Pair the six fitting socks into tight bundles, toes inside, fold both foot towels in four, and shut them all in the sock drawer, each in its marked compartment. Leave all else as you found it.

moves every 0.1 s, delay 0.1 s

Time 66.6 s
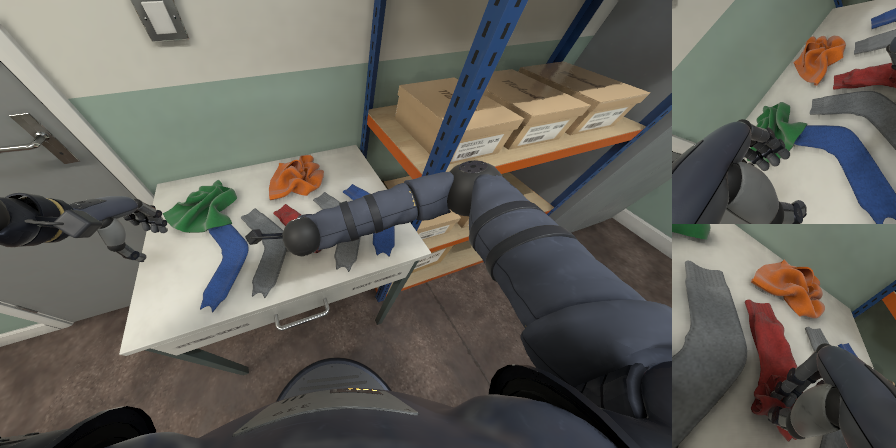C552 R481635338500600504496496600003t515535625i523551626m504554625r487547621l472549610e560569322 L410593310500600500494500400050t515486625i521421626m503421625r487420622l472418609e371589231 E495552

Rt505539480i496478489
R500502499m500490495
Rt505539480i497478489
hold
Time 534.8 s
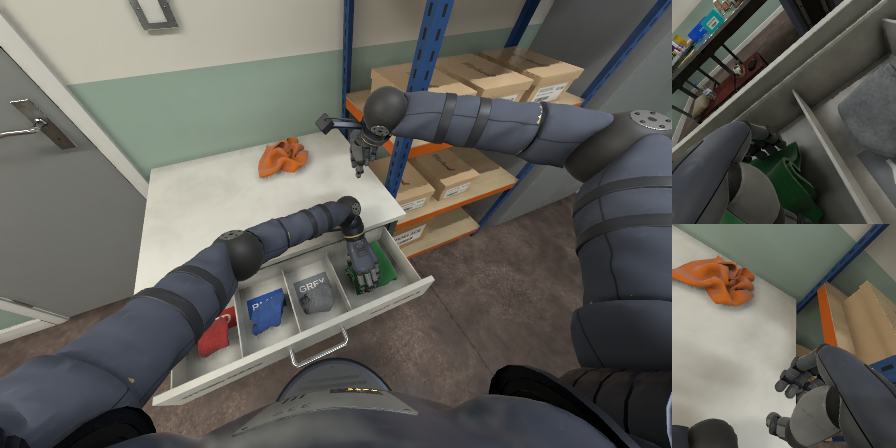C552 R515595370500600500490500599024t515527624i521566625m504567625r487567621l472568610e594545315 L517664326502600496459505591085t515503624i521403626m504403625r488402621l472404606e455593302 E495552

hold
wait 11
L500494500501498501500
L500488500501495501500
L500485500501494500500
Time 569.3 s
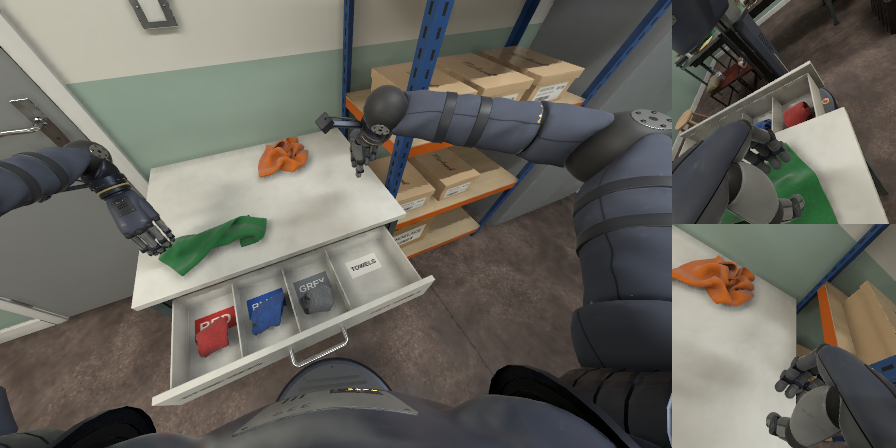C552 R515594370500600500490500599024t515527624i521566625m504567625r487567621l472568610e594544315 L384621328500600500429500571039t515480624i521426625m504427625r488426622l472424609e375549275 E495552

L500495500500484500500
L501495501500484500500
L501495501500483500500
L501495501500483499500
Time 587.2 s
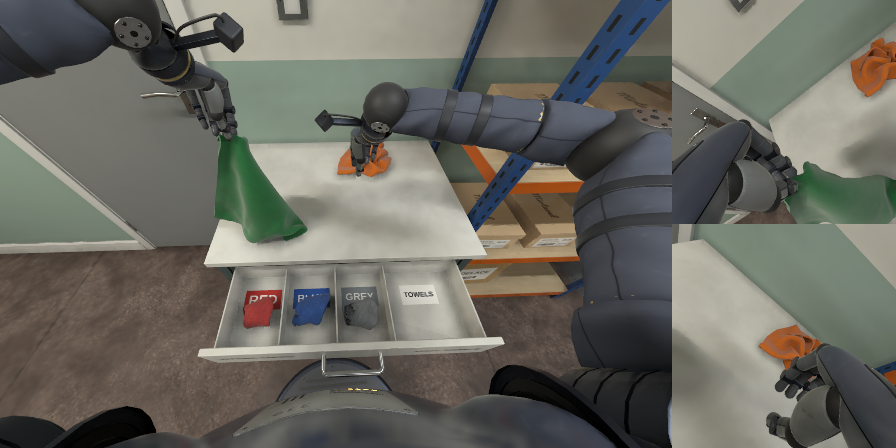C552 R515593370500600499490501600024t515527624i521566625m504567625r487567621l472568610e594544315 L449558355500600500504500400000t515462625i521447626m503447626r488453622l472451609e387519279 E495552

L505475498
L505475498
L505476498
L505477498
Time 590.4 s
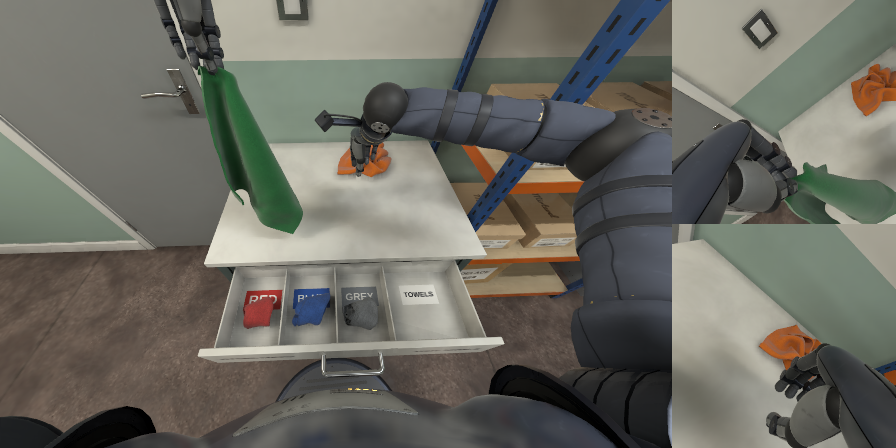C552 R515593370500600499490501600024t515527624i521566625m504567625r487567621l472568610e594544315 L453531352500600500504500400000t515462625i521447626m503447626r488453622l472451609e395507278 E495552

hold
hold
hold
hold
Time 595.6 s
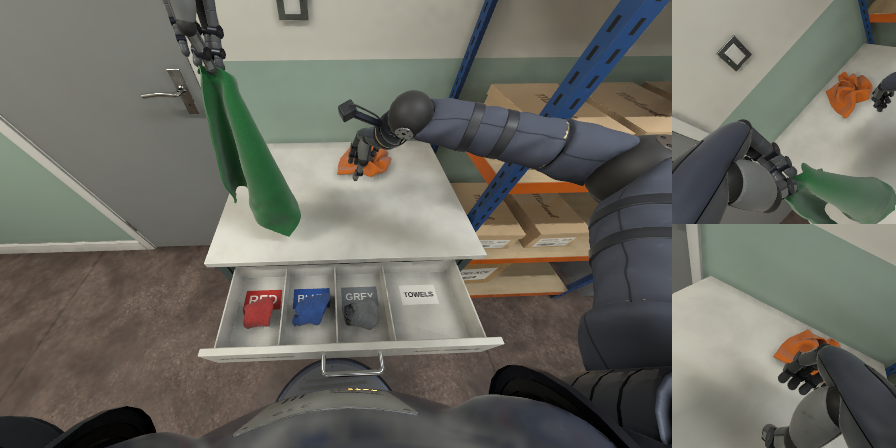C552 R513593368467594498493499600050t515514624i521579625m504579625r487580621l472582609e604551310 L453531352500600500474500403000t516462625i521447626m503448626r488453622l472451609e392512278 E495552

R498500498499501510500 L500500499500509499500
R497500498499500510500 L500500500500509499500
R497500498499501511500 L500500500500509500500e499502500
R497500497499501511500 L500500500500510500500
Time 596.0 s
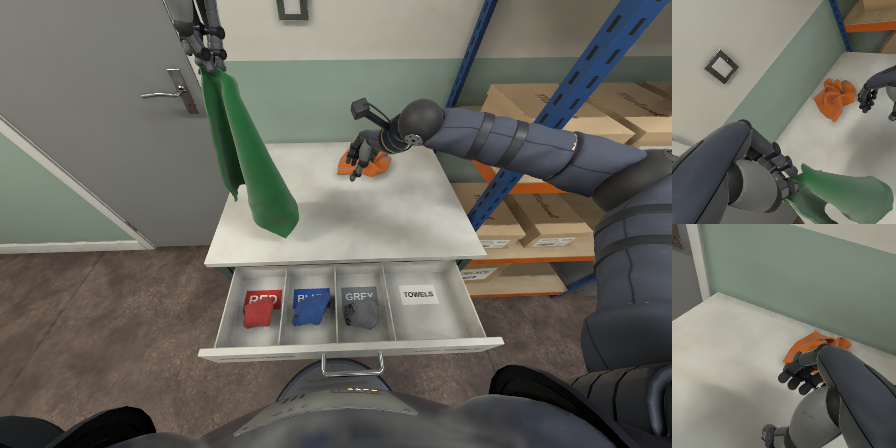C552 R511592367455589497494500600050t515514624i521579625m504579625r487580621l472582609e607554307 L454531352500600500462500407000t516462625i522447626m503448626r488453622l472451609e391514279 E495552

R498500497500501511500 L500499499500510500500
R497500498500501511500 L500499500500510500500
R496500498499501511500 L500499500500510500500
R496500498499501511500 L500501500500510500500
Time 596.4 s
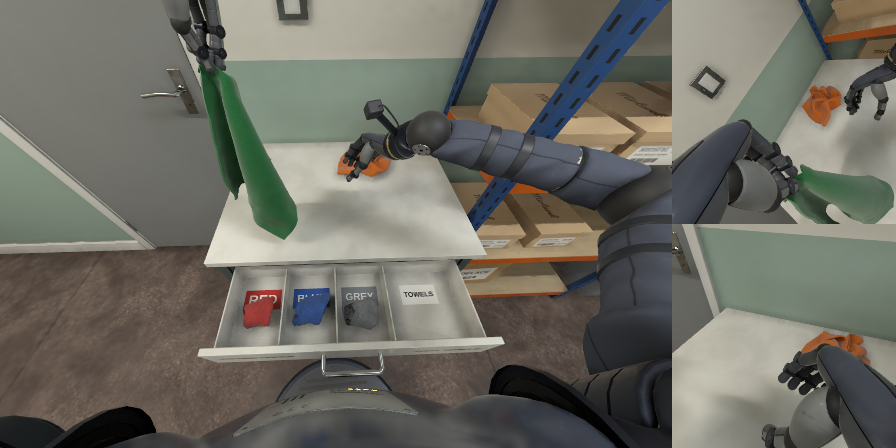C552 R509592366439579497496500600050t515514624i521579625m504579625r487580621l472582609e611558304 L454531352500600500447500415000t517462625i522447626m504449625r488453622l472451609e390516280 E495552

R496500498500501512500 L500500500500510500500
R496501497500501512500 L500499500500510500500
R495501497500501511500 L500500499499510500500
R494500498500501511500 L500500499500510500500
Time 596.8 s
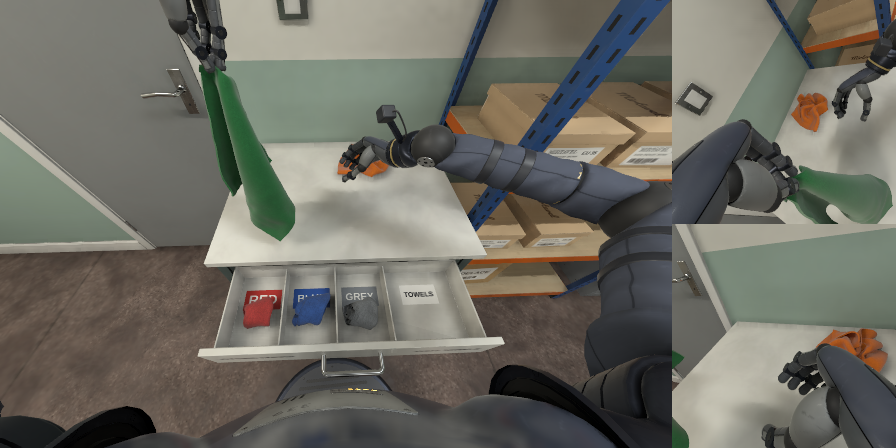C552 R507592365427569498497500600050t515514624i521579625m504579625r487580621l472582609e613563302 L453531352500600500436500423000t517462625i522447626m504449625r488453622l472451609e390518282 E495552

R494500498500502511500 L500500500500510500500
R494501498500502511500 L500500500500510500500
R494501498500501511500 L500500500500509500500e502501503
R494501498500501511500 L500500500500509500500
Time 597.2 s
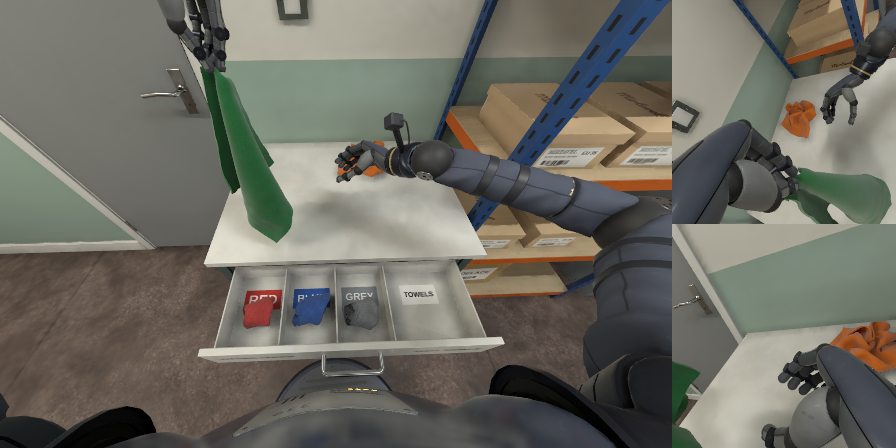C552 R504592364417556500499500600050t515514624i521579625m504579625r487580621l472582609e614569300 L454531352500600500425500433000t517462625i522447626m504451624r488453622l472451609e391519283 E495552

R494501498501502510500 L500499500500509500500
R493501498501502510500 L500500499500509500500
R493500498500501510500 L500500500500509500500
R493500498500501510500 L500500500500509500500t505474485
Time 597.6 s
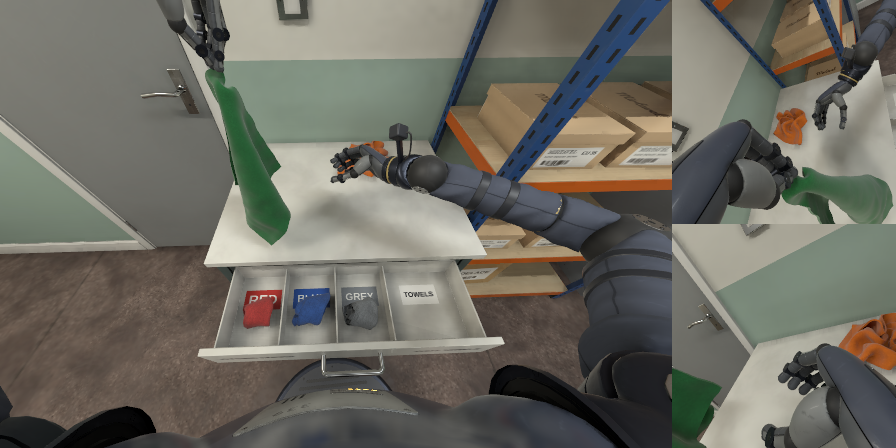C552 R500591364410543502502499600050t515514624i521579625m504579625r487580621l472582609e613577298 L453531352500600500417500445000t515451621i522448626m504454622r488453622l472451609e392520285 E495552

R492501499500501510500 L500500500500508500500
R492501499500501509500 L500500499500508500500
R493501499500501508500 L500500500500508500500i497521490r500496500l500496500
R493501498500501508500 L500500500500507500500
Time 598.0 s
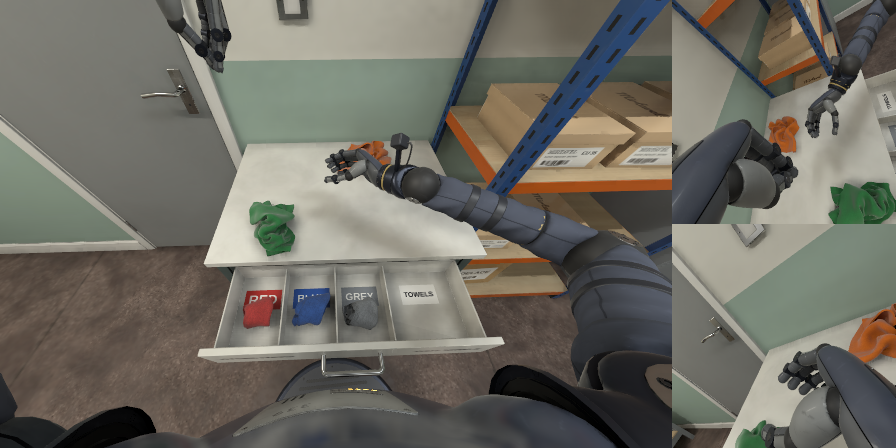C552 R497591363405530503503500600050t515514624i521579625m504579625r487580621l472582609e610585296 L453531352500600500410500455000t515451621i522448626m504454622r488452622l472450609e393522287 E495552

R494501499500501508500 L500500500500507500500
R493500499500501508500 L500500500500507500500
R494500499500501507500 L500500500499506500500t503482489i498517492m500502499
Re493516494 Lt502490494i499512495m500499501
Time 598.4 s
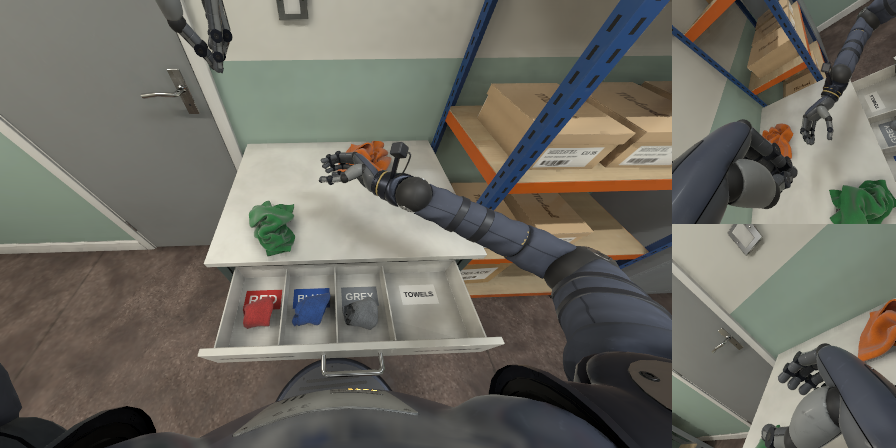C552 R494591363402519504504500600050t515514624i521579625m504579625r487580621l472582609e607594293 L453531352500600500406500465000t515451621i522448626m504454622r488449622l472447609e395522289 E495552

R499501500500500502500 L500500499500501500500t500499498i499507498m499497502
R500500499 L500499499t499506501i499501500m499495503
Lt499506501
R500500500
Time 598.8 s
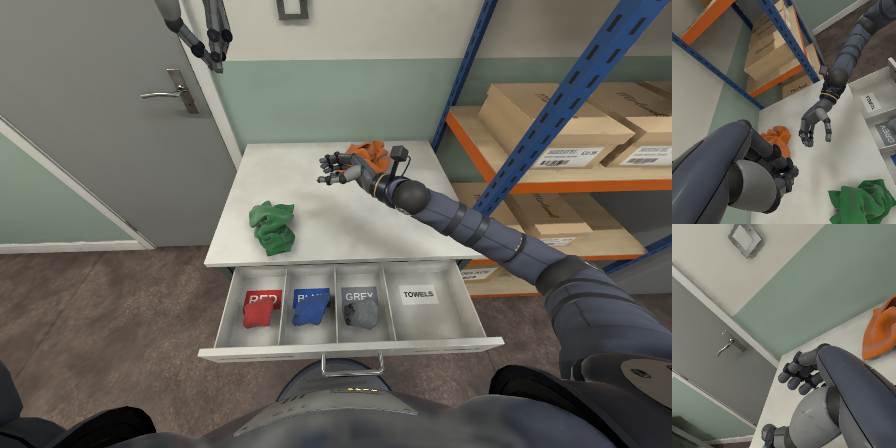C552 R494591363402517504504500600050t515514624i521579625m504579625r487580621l472582609e606596292 L453531352500600500406500466000t514456622i523449626m503451624r488449622l472447609e395522289 E495552

hold
hold
hold
R499499503500500495500t500505500i500495500m500495500r500495500l500496500 L496502502500497500500t500501500i501496501m500498500r500498500l500498500e497498496
R497499506500500491500e499488511 L492504503500494500500t500510501i501489502m500490500r500491500l499491501
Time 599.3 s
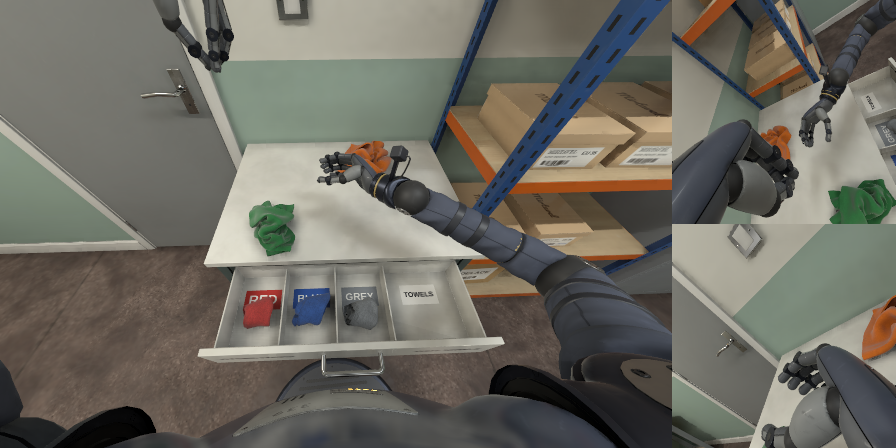C552 R494591363402518504504500600049t515515624i521579625m504579625r487579621l472581609e606595293 L453531352500600500406500465000t513459622i522450626m503449625r488449622l472447609e395522288 E495552

R496499507500499490500t500505500i500495500m500495500r500495500l500496500e497485513 L489505504500493500500t500519501i501480502m500482501r500480501l499482501
R495500507500499489500t500504500i500496500m500496500r500496500l500496500 L487506505500492500500t501519501i500479501m501482500r500485500l499483500
R495499508500499488500i500498500m500499500l500496500 L487507505500492500500i499485500m501488500r500491499l501489499
R494500507500498487500t501514497i500493498m500496499 L487508505500491500500t501505501i499492499r500495499l501494499
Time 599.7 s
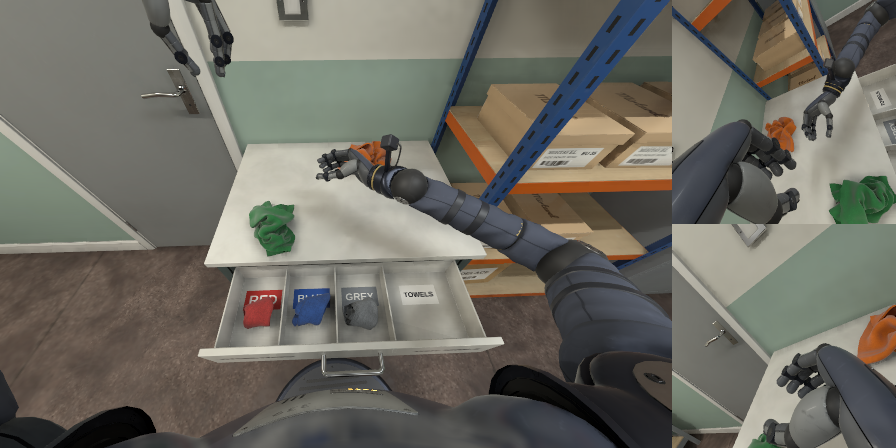C552 R492592366406533503503499600037t515521624i521573625m504572625r487573621l472576609e604588300 L448533354500600500411500455032t514477623i523431628m503430626r488431622l471429610e391523286 E495552

R493501508500498487500t500504500i500497500m500499500 L486508505500491500500i499498499r500496500
R492502508500499487500t500512497i500493499m500496499 L485509505500491500500
R491502507500499486500t499494501i500503501m500501500 L485511505500490500500i499500499
R490502507500499485500 L484512505501490500500t501499501i499501499
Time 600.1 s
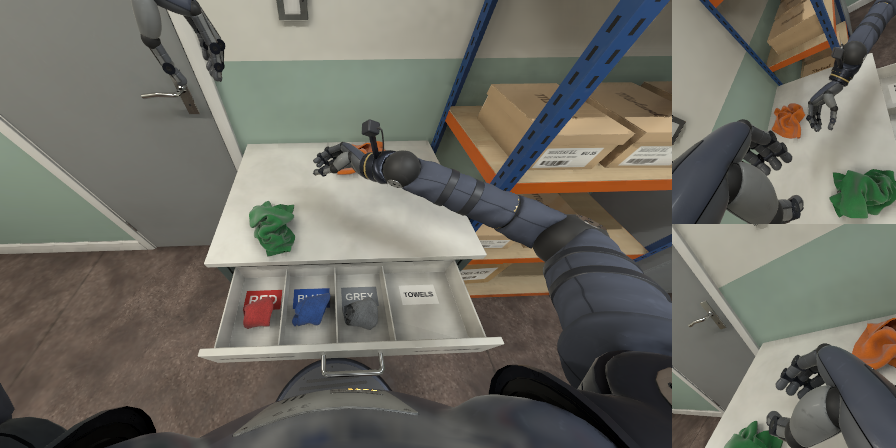C552 R489593369414551501501499600022t516531623i521566625m504569624r487572621l472574609e600580307 L442537357500600499418500443039t514480624i522427627m504427626r488427622l472425609e387525283 E495552

R489503507500498485500m500502501 L484512506501490500500t501499500
R489505506500498485500 L483512506500489500500
R489505506500499485500 L483513506500489500500
R488505505500499485500 L482514506500489500500
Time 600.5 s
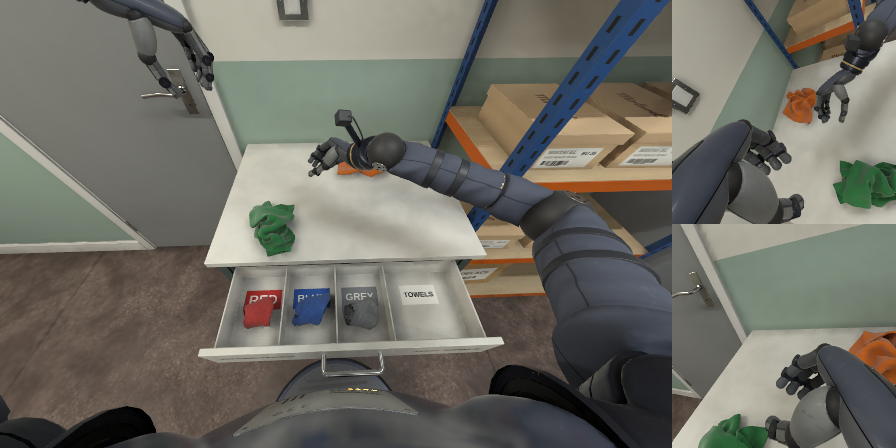C552 R485596372428569499498499600033t515523624i521571625m504572625r487572621l472574609e591573314 L435543359500600500429500430037t515479624i521427626m504427626r488427622l472425609e383528280 E495552

R487505503500499484500 L482515505500489500500
R486506502500499484500 L482515505500489501500e493503492
R485508502501499485500 L482516506500489501500e493502490
R486510502501500485500 L482516506500488500500
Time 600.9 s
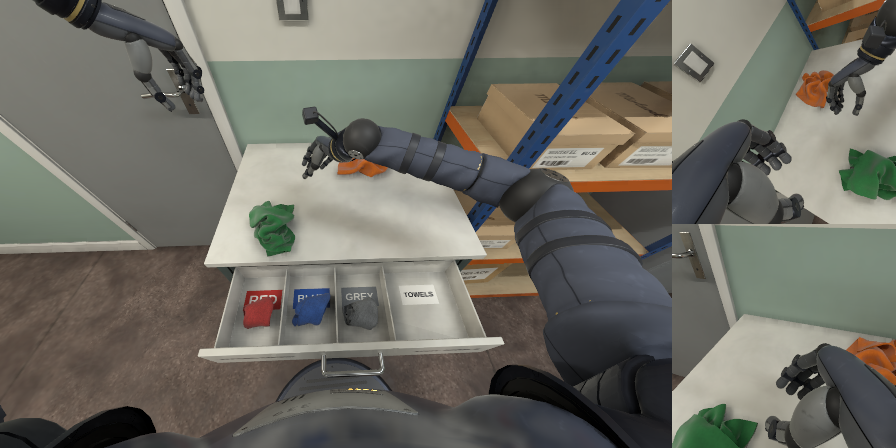C552 R480599374446584498496500600033t515523624i521571625m504572625r487572621l472574609e580567319 L427549362500600500441500419037t515479624i521428626m504427626r488427622l472425609e380530276 E495552

R485512501501500485500 L482517506500487500500
R484514501501500486500 L482519505500487500500
R484516502501501486500 L482519505501488500500
R484517502501501486500 L482519505501489500500
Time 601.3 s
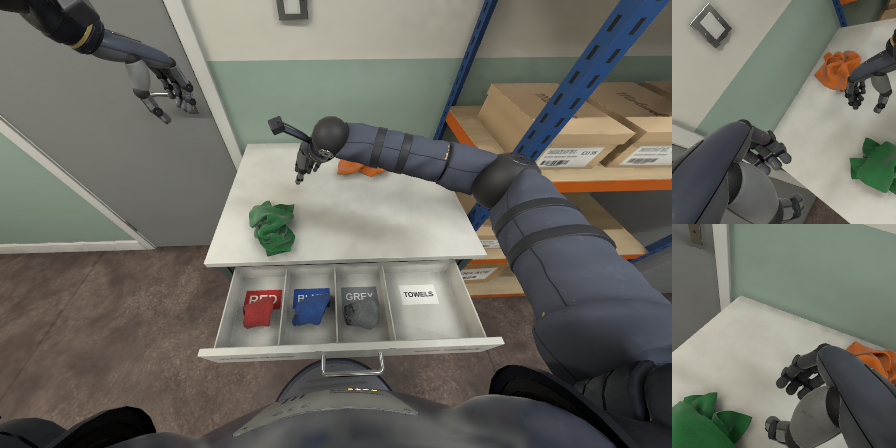C552 R474605374465594499496499600033t515523624i521571625m504572625r487572621l472574609e566564323 L419557364500600500458500409037t515479624i521428626m504427626r488427622l472425609e377533273 E495552

R483518501500500487500 L483519505500489500500
R484518501500500488500 L484519504500489500500
R485518501501500488500 L485519504500490500500
R485518501501500488500 L485518504500491500500
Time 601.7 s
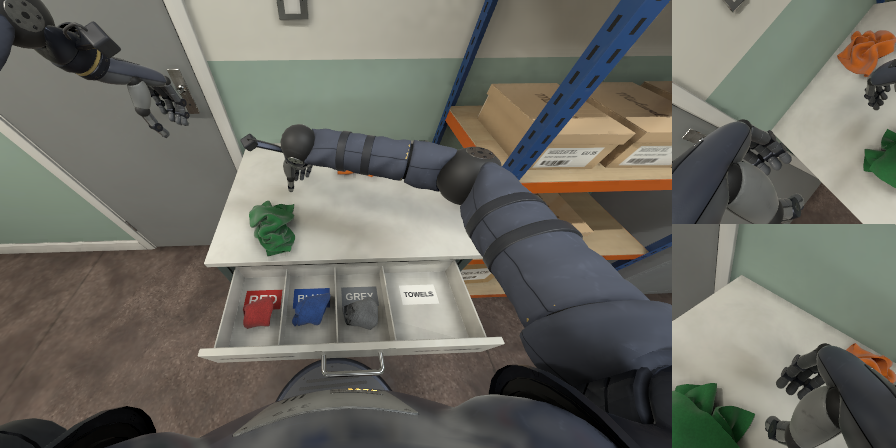C552 R467613375485599500497500600033t515523624i521571625m504572625r487572621l472574609e551563323 L411566366500600500474500404037t515479624i521428626m504427626r488427622l472425609e375536271 E495552

R485517500501500489500 L486517504500491500500
R487515500501500491500 L487515503500492501500
R493509500501500495500 L493509502500495501500
hold
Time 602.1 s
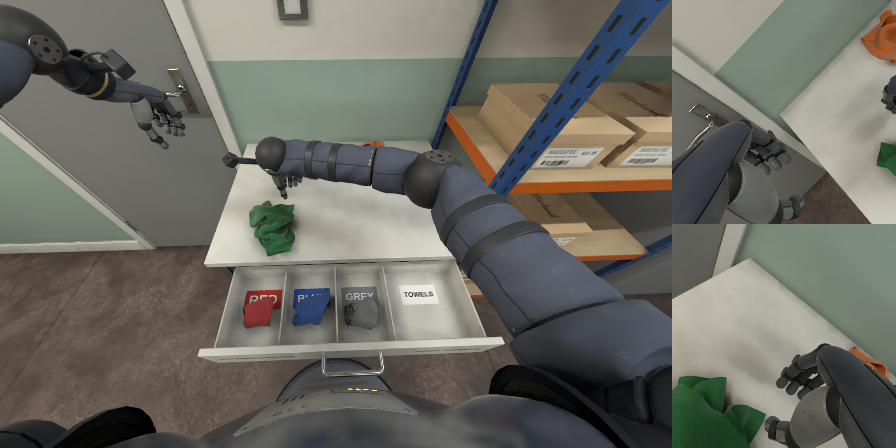C552 R462620375500600501496499600033t515523624i521571625m504572625r487572621l472574609e539564321 L405573368500600500486500401037t515479624i521428626m504427626r488427622l472425609e374538270 E495552

hold
R501500500500500500500
L500500500
R499500500
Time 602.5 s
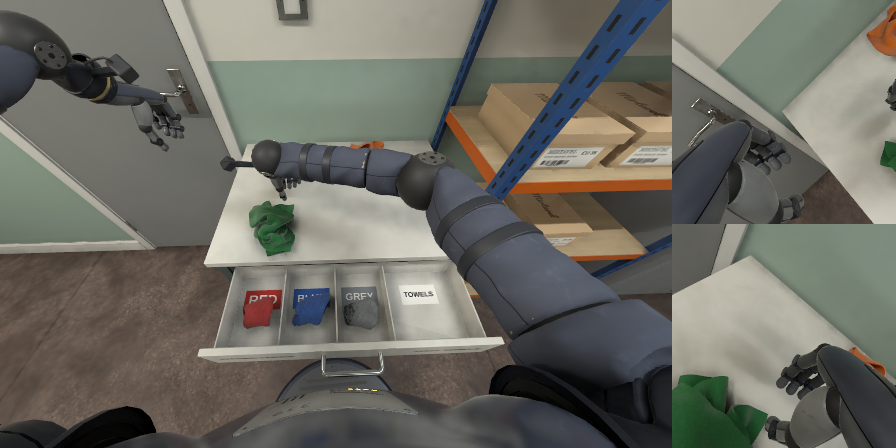C552 R462621375500600501496499600033t515523624i521571625m504572625r487572621l472574609e538564321 L405573368499600500486500401037t515479624i521428626m504427626r488427622l472425609e374538270 E495552

hold
hold
hold
L501499499
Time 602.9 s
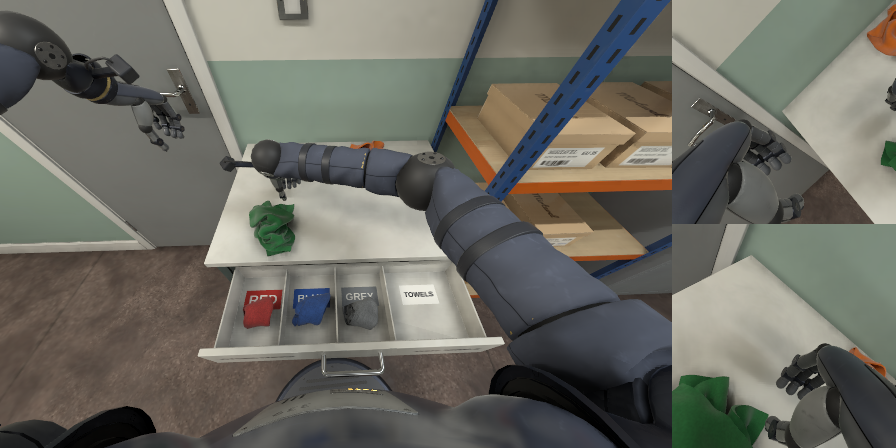C552 R462621375500600501496499600033t515523624i521571625m504572625r487572621l472574609e538564321 L405573368500600500486500401037t515479624i521428626m504427626r488427622l472425609e374538270 E495552

hold
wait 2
R501504502
R501509504
R500513504
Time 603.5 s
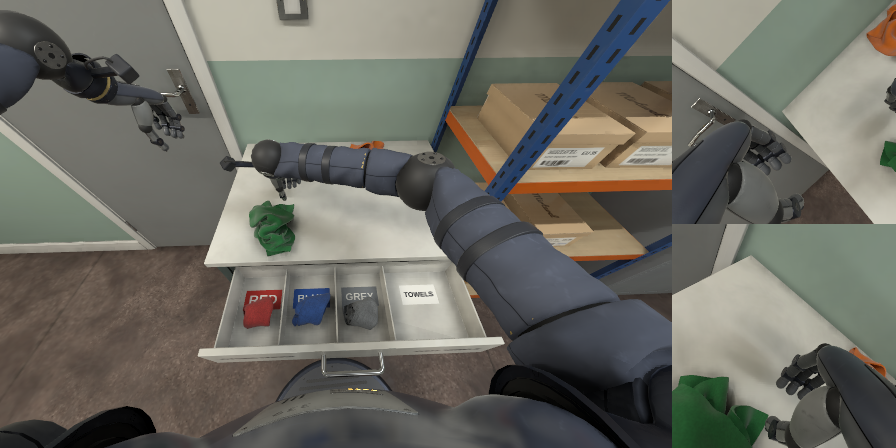C552 R462622376500600501497499600033t515523624i521571625m504572625r487572621l472574609e538565321 L405573368500600500486500401037t515479624i521428626m504427626r488427622l472425609e374538270 E495552

R500514503
R501514501
R500514500
R500514500
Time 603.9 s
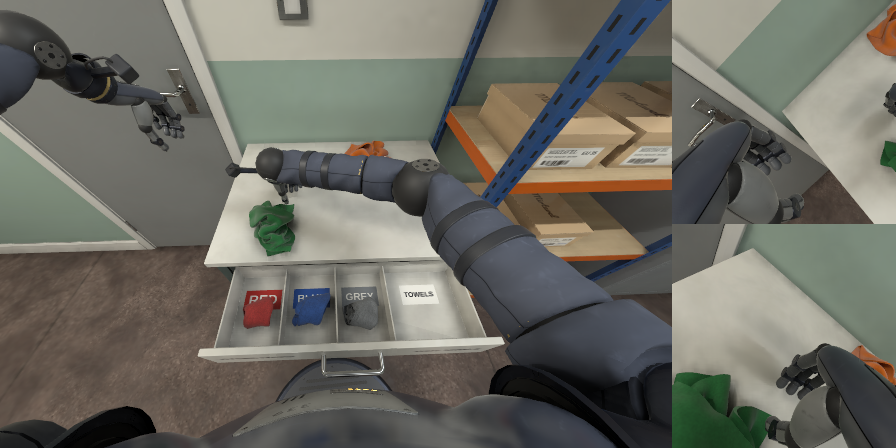C552 R462628377500600501496499600033t515523624i521571625m504572625r487572621l472574609e537568320 L405573368500600500486500401037t515479624i521428626m504427626r488427622l472425609e374538270 E495552

R500514498
R500511494
R500506492
R500502495 L501500500
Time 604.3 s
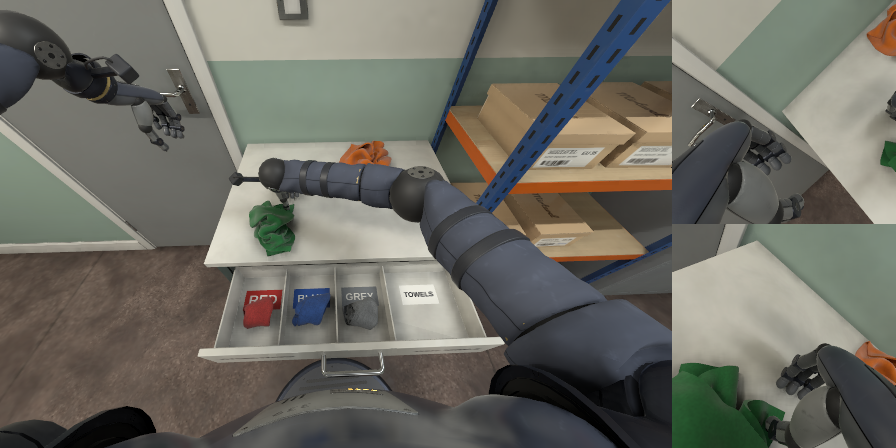C552 R462633375500600501496499600033t515523624i521571625m504572625r487572621l472574609e537570319 L405573368500600500486500401037t515479624i521428626m504427626r488427622l472425609e374538270 E495552

hold
hold
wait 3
R500500499
hold
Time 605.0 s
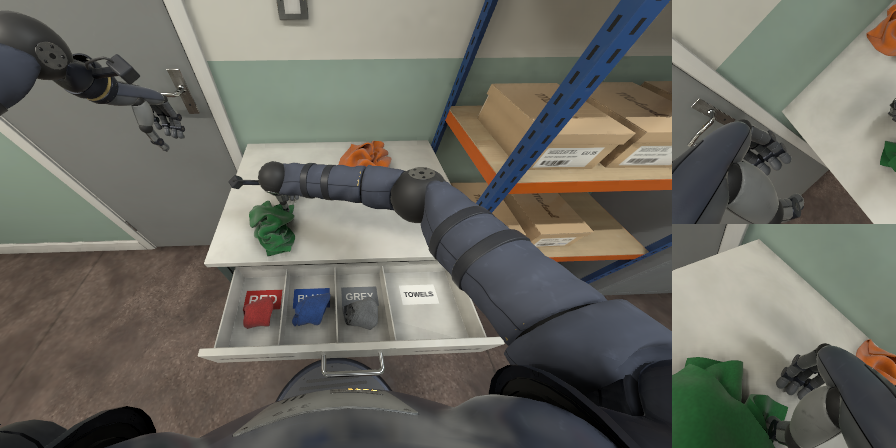C552 R462634375500600501496499600033t515523624i521571625m504572625r487572621l472574609e537570319 L406573368500600500486500401037t515479624i521428626m504427626r488427622l472425609e374538270 E495552

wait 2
R500500500
R500502500
R500504500
R500504500
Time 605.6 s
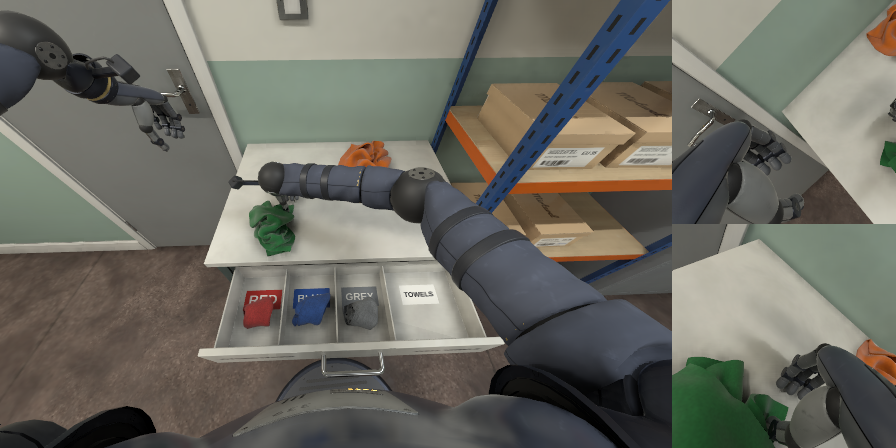C552 R462634375500600501496499600033t515523624i521571625m504572625r487572621l472574609e537570319 L406573368500600500486500401037t515479624i521428626m504427626r488427622l472425609e374538270 E495552

R500504500
hold
R501504500t501499501
hold
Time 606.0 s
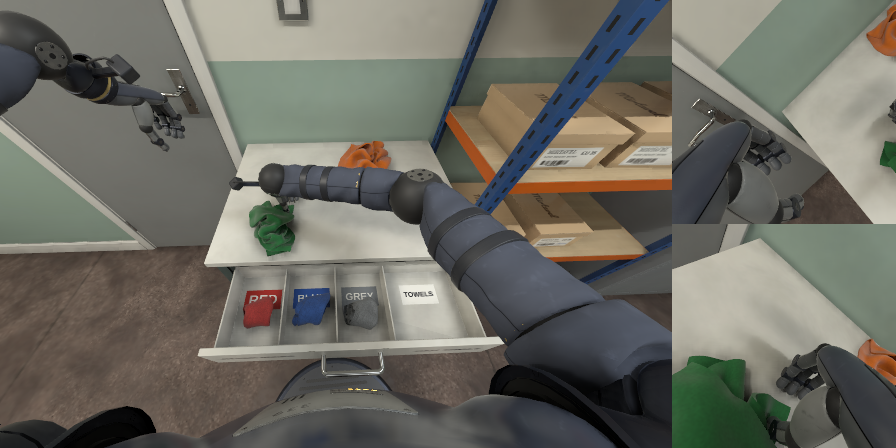C552 R462635375500600501496499600033t514523624i521571625m504572625r487572621l472574609e537571319 L406573368499600500486500401037t515479624i521428626m504427626r488427622l472425609e374538270 E495552

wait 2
R501504499t501504500i500495500m500495500r500495500l500495500
R501504498t501505500
R501504498i500495500m500495500r500495500l500495500
R501503498t500504500i500495500m500495500r500495500l501494500
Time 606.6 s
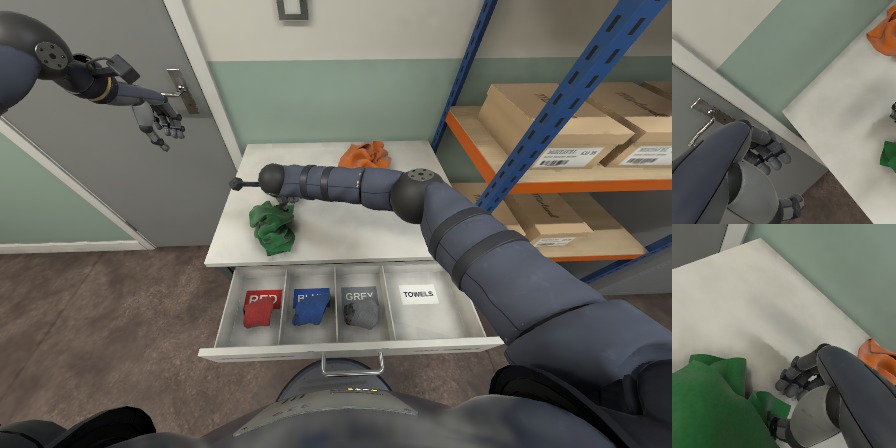C552 R462635374500600501496499600025t515526624i521566625m504567625r487567621l472569609e537571320 L406573368500600500486500401037t515479624i521428626m504427626r488427622l472425609e374538271 E495552

R500503498t500504500i500495500m500495500r500495500l501494500
R500504497t500504500i500495500m500495500r500495500l500494500
R501504497t501504500i500495500m500495500r500495500l500494500
R501504498t501504500i500495500m500495500r500495500l500494500
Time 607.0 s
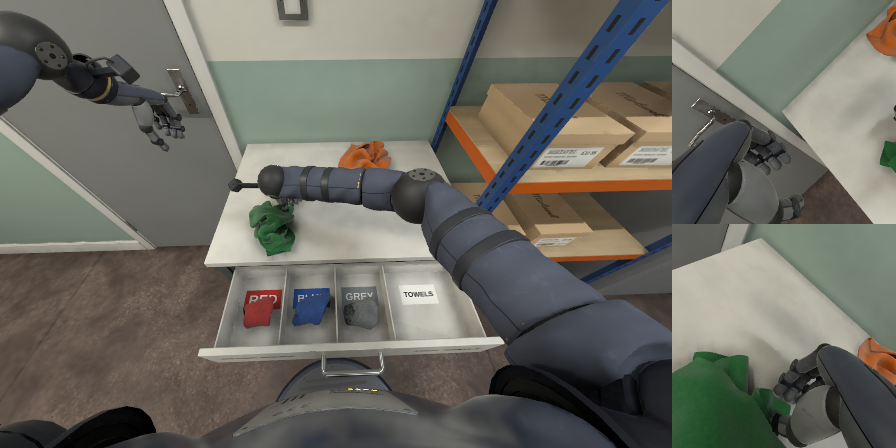C552 R462635373500600501496499600014t514531624i521560626m504560626r487560621l472561610e538571320 L406573368500600500486500401037t515479624i521428626m504427626r488427622l472425609e374538270 E495552

R501504498t501504500i500494500m500494500r500495500l500494500
R501504497t501504500i500494500m500494500r500495500l500494500
R501504497t501504500i500493499m500494499r500495500l500494500
R501504497t501504500i500493499m500494499r500495500l500494500
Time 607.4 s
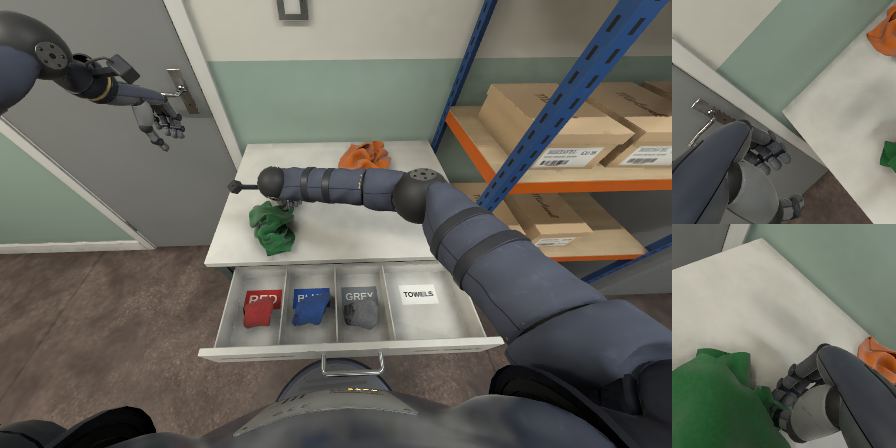C552 R462635372500600501496499600002t514536624i521553626m504553626r487554622l472553610e538571320 L406573368500600500486500401037t515479624i521428626m504427626r488427622l472425609e374538270 E495552

R501505498t501504501i500494499m500494500r500495500
Rt501504500r500495500
R501505499t501507498i499494498m500497498r500496500
Rt503522491i498486494m501492495
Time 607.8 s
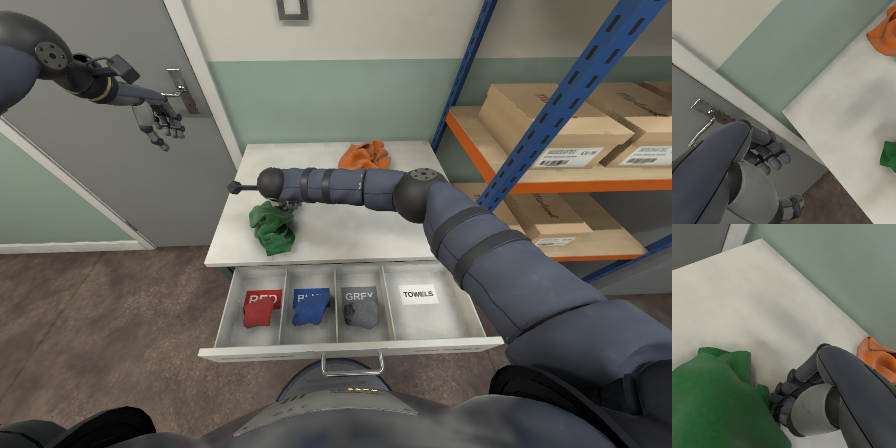C552 R462635371500600501496499600000t515537625i521551626m504551627r487548622l472549610e538571320 L406573368499600500486500401037t515479624i521428626m504427626r488427622l472425609e374538271 E495552

Rt504534484i497479490m501489494
Rt505537481i497477489m501488494
hold
hold
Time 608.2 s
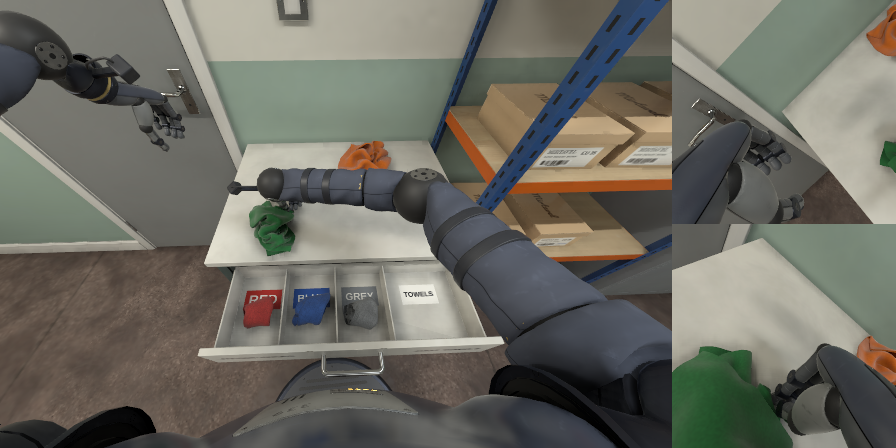C552 R462635371500600501496499600000t512550621i521544624m502546624r487547622l472549610e538571320 L406573368500600500486500401037t515479624i521428626m504427626r488427622l472425609e374538271 E495552

R501504500t507524486i497484491m503492496
hold
R502501500m501490494
R502497502499499500500m498490495
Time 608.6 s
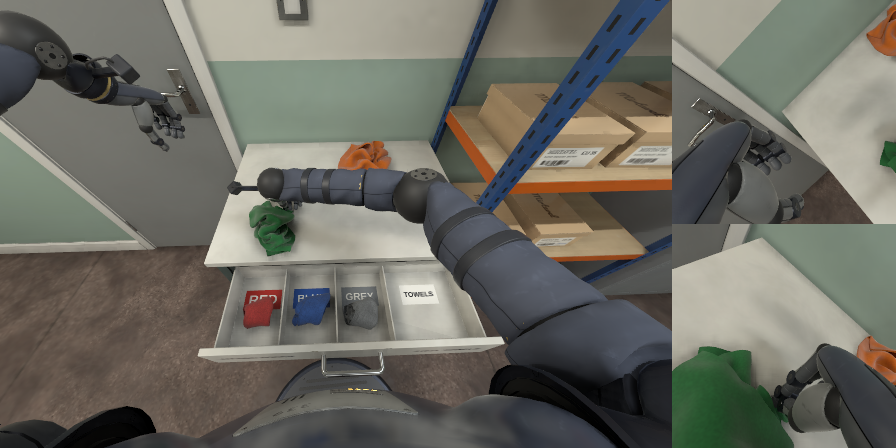C552 R462635371500600501496499600000t515549621i522544623m506548625r487547622l472549610e539571320 L406573368500600500486500401037t515479624i521428626m504427626r488427622l472425609e374538270 E495552

R502493503
R501490504
R501488504
R501487505
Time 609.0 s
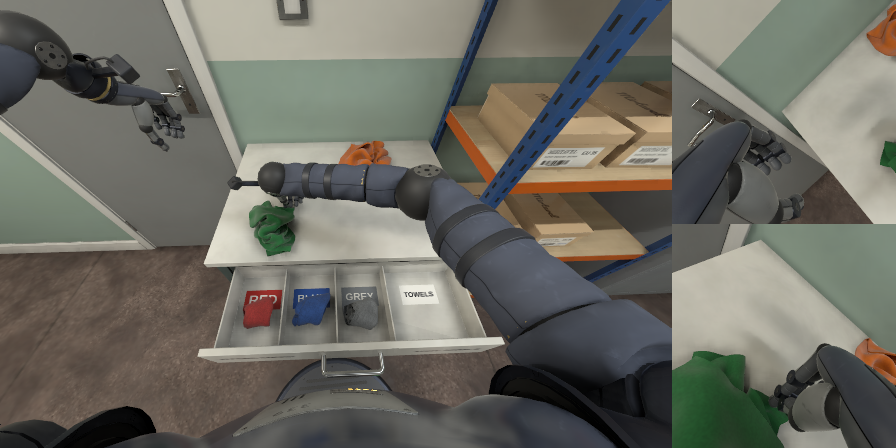C552 R463631372500600500496500600000t515551621i522545624m506548625r487547622l472549610e539568320 L406573368500600500486500401037t515479624i521428626m504427626r488427622l472425609e374538270 E495552

R501487505
R500488505 L500500500
R501490504
R501491503t502509495i499495497m498498498r500504500l500504500
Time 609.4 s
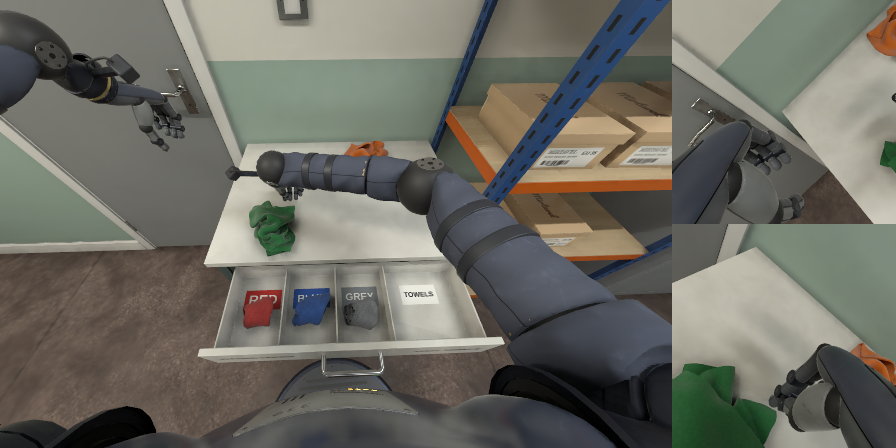C552 R463626375500600500495500600000t515551621i522545624m506548625r487547622l472549610e539566321 L406573368500600500486500401037t515479624i521428626m504427626r488427622l472425609e374538270 E495552

R501494502t501504497i499498499m498499499
R500497501t500503497i500498499m498499499
Rt499494501i500503501m499501501
Rt499492502i501504502m500502501
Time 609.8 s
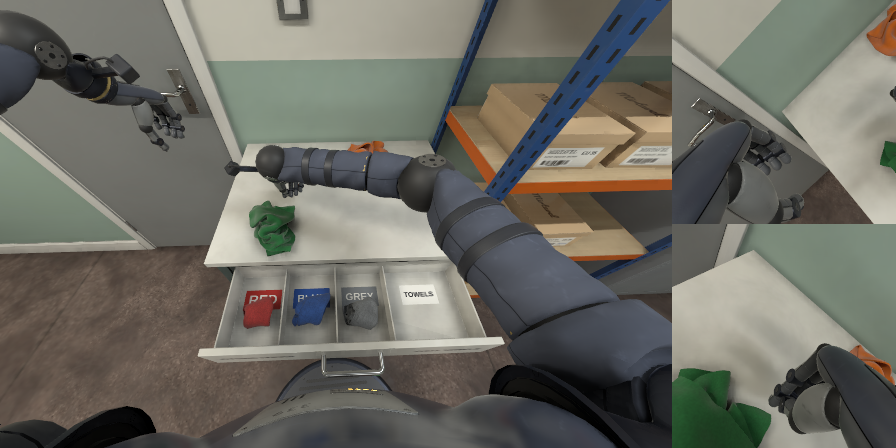C552 R463624375500600500496500600000t513550620i522545624m503548625r487551622l472553610e539565321 L406573368500600500486500401037t515479624i521428626m504427626r488427622l472425609e374538270 E495552

Ri502505502m499502501
R501501501500503500500t499490502i502507503m500505502r500503500l500503500
R501501501501506500500t498480503i503517505m499514503r500508500l499511501
R501501501501509500500t498472502i502525504m498522503r500519501l500517500
R501501501501510500500t498474502i501523503m500517501r501515500l501516499
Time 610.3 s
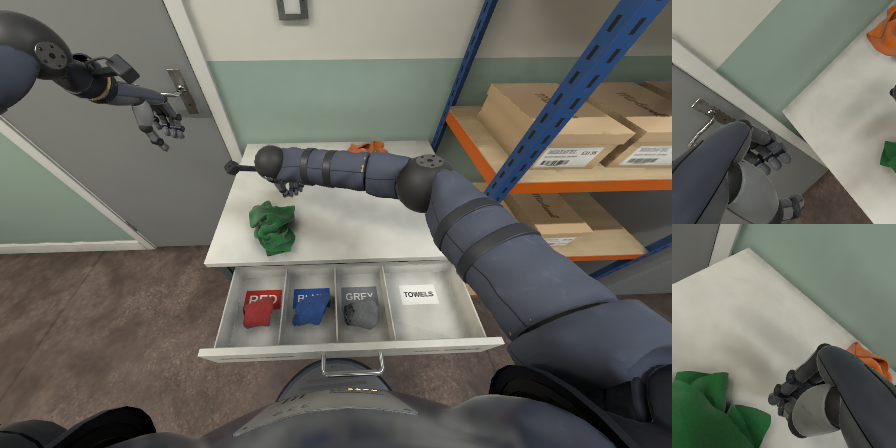C552 R463624376500600501502499600003t512538621i525556627m502557627r487557622l471560610e537565320 L406573368500600500486500401037t515479624i521428626m504427626r488427622l472425609e374538270 E495552

R502502502500511500500t500487501i500510500m501512499l501510499
R502502502500512499500t501495501i500510499m500506499r500505499l501506499
R502502502501512499500t502499501i499506499m501503499r500505500l500503500
R501502501501511500500i498507498
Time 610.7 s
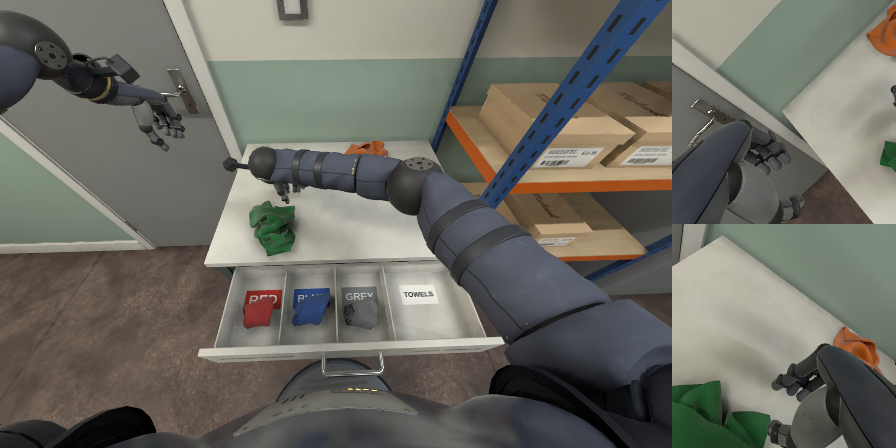C552 R464625376501600502519498598037t512520623i524571629m502573626r488571621l473574609e532565319 L406573368499600500486500401037t515479624i521428626m504427626r488427622l472425609e374538270 E495552

R501501501501510500500i498503499
R502501501501509500500t501500501i499500498
R502501501501506500500
Rt501501501i499499499
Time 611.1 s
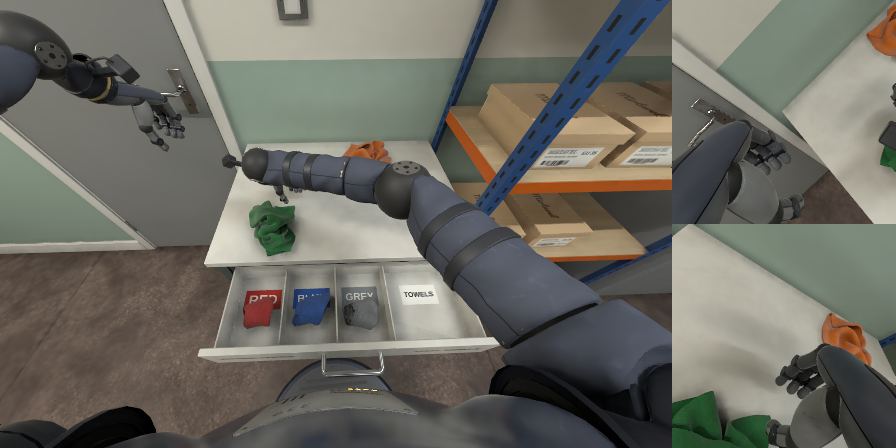C552 R464626377501600503533497594039t513520624i522574627m503573626r488573622l472575609e528566317 L406573368500600500486500401037t515479624i521428626m504427626r488427622l472425609e374538270 E495552

R500499500
Rt501501500i499499499m501500499
hold
Rt501500500
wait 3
